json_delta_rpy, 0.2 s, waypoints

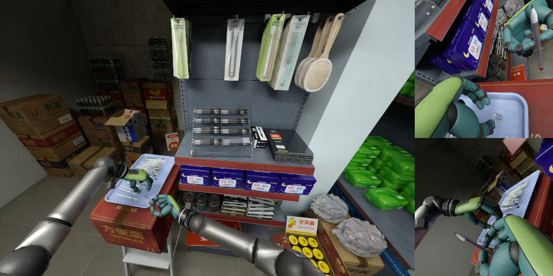R 480 278 899, -27 96 0, 96 27 1, 0, tips 18 36 106, 19 55 108, 7 45 63, -10 43 56, -22 41 51. L 589 363 863, -1 0 -100, -50 87 0, 26, tips 15 -27 124, 24 -67 125, 6 -68 126, -10 -40 66, -22 -39 59. Camera 139 6 1473, 84 6 -53, 7 -100 0

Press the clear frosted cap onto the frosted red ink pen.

{"right": {"position": {"x": -0.1, "y": 1.4, "z": -0.4}, "rotation": {"roll": -0.1, "pitch": 0.1, "yaw": -0.1}, "grip": 0.01, "thumb": {"thumb_x": 0.8, "thumb_y": 4.7, "thumb_z": -1.9}, "index": {"index_x": 0.7, "index_y": -4.1, "index_z": -2.2}, "middle": {"middle_x": 0.0, "middle_y": 0.1, "middle_z": 0.0}, "ring": {"ring_x": -0.1, "ring_y": 0.2, "ring_z": -0.2}, "little": {"little_x": 0.8, "little_y": -1.3, "little_z": 1.3}}, "left": {"position": {"x": 0.4, "y": -0.7, "z": -0.6}, "rotation": {"roll": -0.8, "pitch": -0.4, "yaw": -0.4}, "thumb": {"thumb_x": 0.1, "thumb_y": 0.4, "thumb_z": 0.1}, "index": {"index_x": 0.0, "index_y": -0.8, "index_z": 0.0}, "middle": {"middle_x": 0.0, "middle_y": 0.1, "middle_z": 0.0}, "ring": {"ring_x": 0.0, "ring_y": 0.0, "ring_z": 0.2}, "little": {"little_x": 0.4, "little_y": 0.0, "little_z": -0.1}}}
